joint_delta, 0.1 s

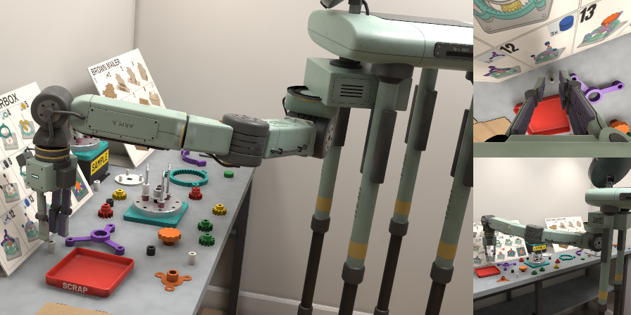R joints -57 99 87 61 83 97 34, 809 281 52, 0 0 -100, -64 -77 0, 25. Torso joints 575. Base. Camera 694 1427 600, -19 -93 -31, -98 17 10

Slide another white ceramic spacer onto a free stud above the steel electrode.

R498489506506506489498500
